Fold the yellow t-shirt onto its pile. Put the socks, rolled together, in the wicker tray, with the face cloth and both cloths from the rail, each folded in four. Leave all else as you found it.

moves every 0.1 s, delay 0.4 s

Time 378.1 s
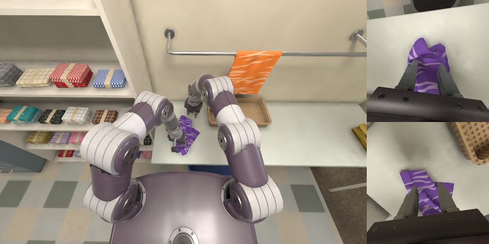C557 R517695386498600503590504456040e529589335 L496709341515599500406514532043e478588316 E500557

R513500483498516500500 L487495500503518503500
R508500482498516500500 L489496500503518503500
R504500482499516499500 L490498500502518502500
R501501481499516499500 L491499499501518502500
R499502479499516499500 L492500498501518502500
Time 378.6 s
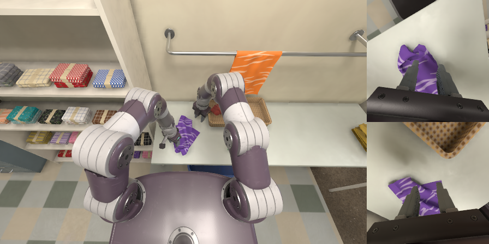C557 R527695379498600502572503431037e536584334 L487705341511599500422509562040e473584316 E500557

R499504477499516500500 L493500499501518502500
R500505476499516500500 L493500499501517502500
R500505475499516499500 L493500499501517502497
R499506474499516499500 L494500499501518502497
R499507473499516500500 L495500500501518502500
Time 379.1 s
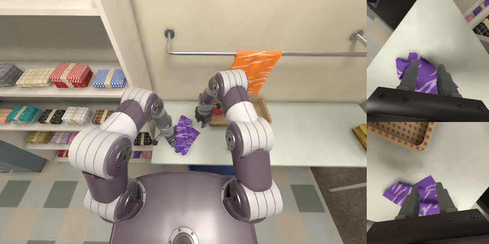C557 R529696369499600500548501412037e536580332 L483705341507600500447504585040e471583316 E500557

R499508471498516500500 L495501500501518502500
R499508470499517499500 L496501499501518502500
R498509468499517499500 L496502499501518502500
R498510467499516500500 L497502499501518502500
R498510466499516500500 L498503499501518502500
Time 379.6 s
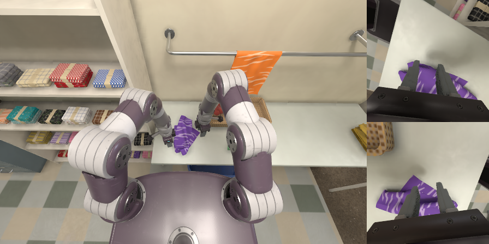C557 R528700356499600499520499402037e535578329 L479705342504600499477502597037e470583316 E500557

R497510468499515500500 L499503499501516502500
R498506479499509500500 L499501499501510501500
R500502492499503500500
R500499498
hold
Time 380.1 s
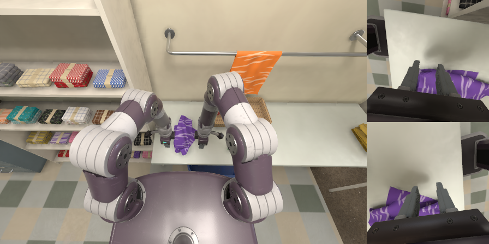C557 R527705339499600498489497401037e532579328 L478707342501600499511500599037e470585316 E500557

R500499500500500500497 L500499502
R503499505500502500500 L503496511
R506499509501504500500 L506493521501501500500
R507500511501506500500 L508492527
R507500512501506499500 L508493528
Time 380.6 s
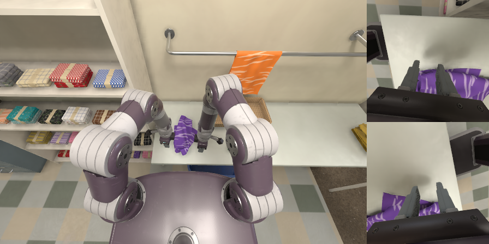C557 R527706336499600497484497401037e530580326 L478707342500600500516500599037e470585316 E500557

R507499512501505499500 L509494527
R506499511501505500497 L510496527501500500497
R506499511501506500496 L511497526
R507499512501506500500 L511497526501501500500
R507499512500506500500 L511498527
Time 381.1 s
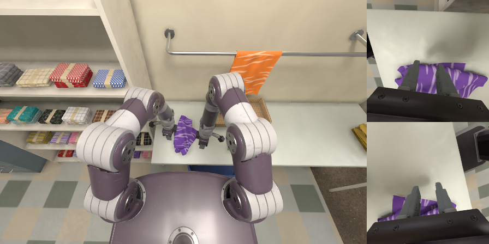C557 R530707341500600498476498403034e533580329 L481704354500600500517500599037e471586319 E500557

R506499511500505500500 L512499527
R506499511501505499500 L514501529502500500500
R507499511501506499497 L516503530
R506499512501506500500 L518506531
R506499512501505500500 L519509531502500499500
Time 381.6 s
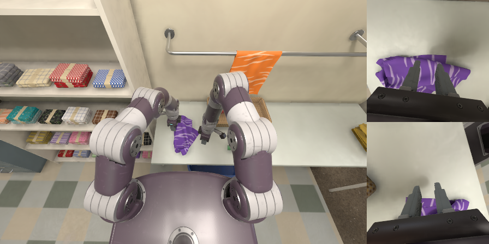C557 R533706348499600498466498406030e536581331 L487704369500600501518499598034e474592325 E500557

R507500512501505500500 L516511525
R506499510501505500500 L512511518
R503499506 L507512510
L503513504
R500499499 L501514501e502514502
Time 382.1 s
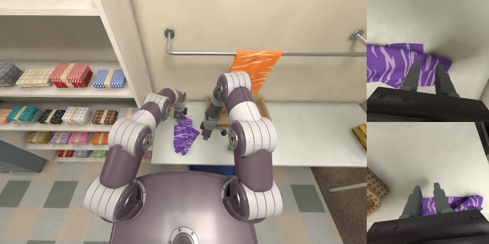C557 R537706354499600500457499410027e539582332 L495707385500600503518498598034e478605331 E500557

Re499501502 L501514500501500500500
L501515500
R500499500500501500500 L501514501
L499511499
L499503499501500500497
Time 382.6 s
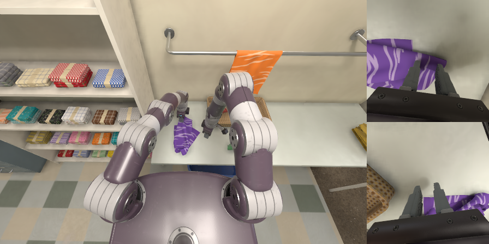C557 R538706357499600500453500412027e541582332 L498713389500600503518497598034e480616333 E500557

L499499498501500500508
L500499498500500500497
R499499499 L500500499
L499500499500500500497
hold
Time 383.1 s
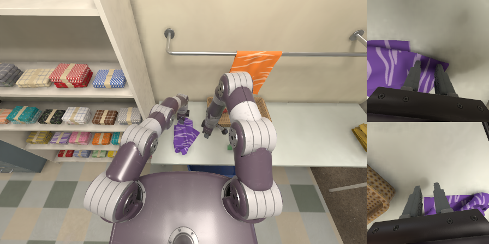C557 R538707357499600500453500412027e541583333 L499719390500600504518496598031e480623333 E500557

L499499499501500500497
hold
L500499499500500500497
hold
L500499499500500500497
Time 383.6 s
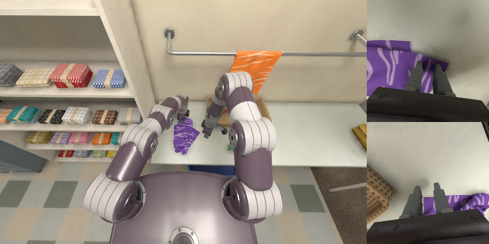C557 R538707357499600500453500412027e541583333 L499720390500600503518497598022e480623333 E500557

R500499499
L499499499501500500497
hold
L500499499500500500497
hold
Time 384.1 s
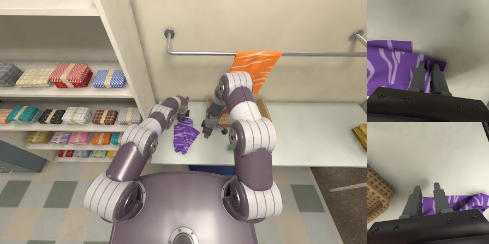C557 R538707357499600500453500412027e541583333 L499719390500600503518497598016e480623333 E500557

L500499499500500500497
hold
hold
hold
hold
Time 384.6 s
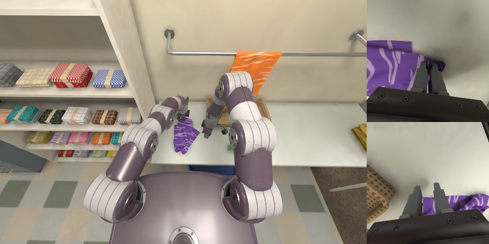C557 R538707357499600500453500412027e541583333 L499720390500600504518496598007e480624333 E500557

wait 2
L499497498
L498488497
L497478497
L496474495
L496475493
L496477492
L496479490
L496480487499500499500
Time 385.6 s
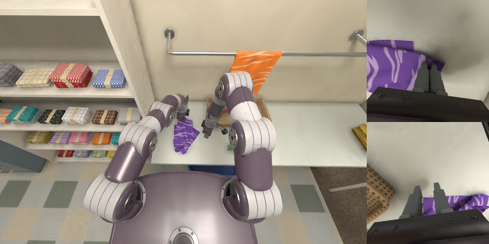C557 R538707357499600500453500412027e541583333 L498715389500600504518496598007e480618333 E500557

L495481482
L495481477498500499500
L495482472
L495484469498500499497
L495486468498500499500
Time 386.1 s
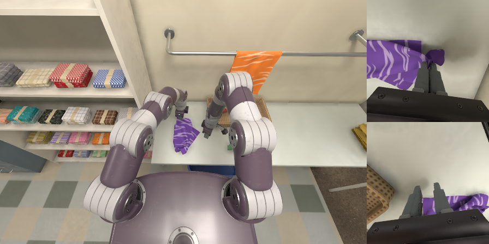C557 R538707357499600500453500412027e541583333 L496704385501600504518496598007e479602331 E500557

L495490468498501499500
L495494470498500499500
L495498472
L496501475498499500508
L496505476
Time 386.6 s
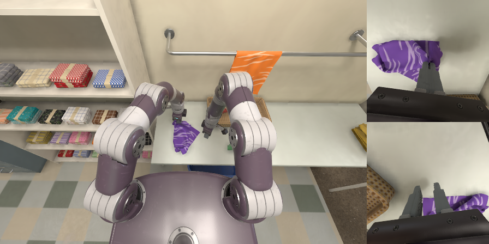C557 R538707357499600500453500412027e541583333 L494695371503600502518497598002e477587325 E500557

L496509476499499500500
L496512477499499500500
L497515477499499500500
L497518478499499500500
L497520480499499500500
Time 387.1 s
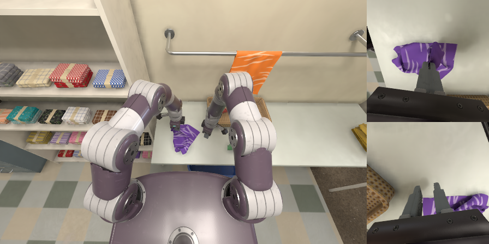C557 R538707357499600500453500412027e541583333 L492695357503600500517499599002e476580320 E500557

L498513487
hold
hold
hold
hold
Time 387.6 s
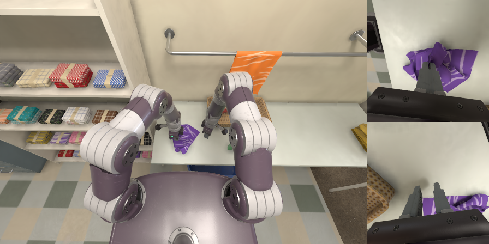C557 R538706357499600500453500412027e541583333 L490704346503600498515501599002e477583318 E500557

hold
L500499499500500500518
hold
hold
hold
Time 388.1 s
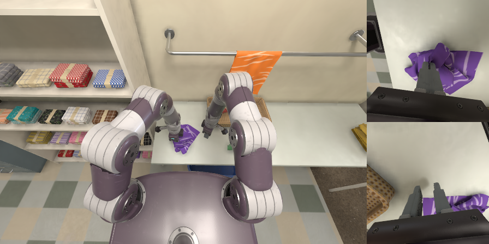C557 R538707357499600500453500412027e541583333 L490705345503600498515501599002e477584318 E500557

L500498499500500500514
L500495499
L499490501
L498487507
L496488514501499500500
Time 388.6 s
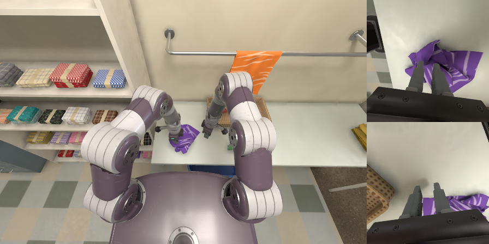C557 R538707357499600500453500412027e541583333 L490705345503600498515501599020e477584318 E500557

L496493524501498501500
R498500500 L496498529500497501497
R494502503500501500500 L496501531501497502496
R490503505500502500500 L497501528501497502497
R488504505500503500500 L498501525501497502500
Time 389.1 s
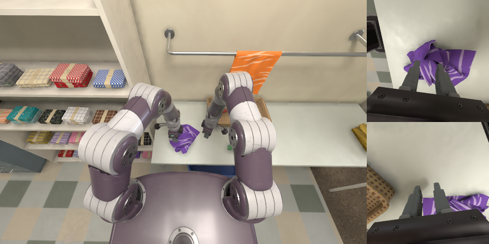C557 R538706357499600500453500412027e541583333 L489700348503600499514501599034e476581318 E500557

R488504505500503500500 L499502522502497501500
R489503505500503501500 L500504519501497500500
R489503506 L500506517501497500500
R489504506501502500500 L501509516
R489504506501503500500 L501512515501498500500
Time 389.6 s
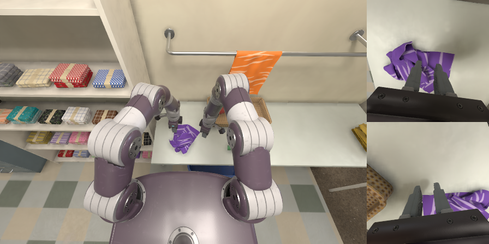C557 R535708359499600500450500413027e538585333 L488701364500600499509501600028e475587324 E500557

R488504505500503501500 L501515512500498500500
R488503506500503501500 L502516511501497500500
R489503506500503500500 L503517509501497500500
R491503504500502500500 L502516506
R495501502
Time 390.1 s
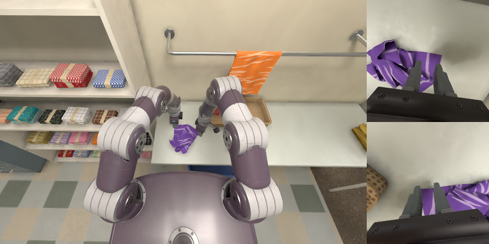C557 R529711362499600500446500416027e535589334 L488705373500600500505500600028e475595329 E500557

L500502500
hold
R500499498
R500502499 L500500499
R500507501 L498505498
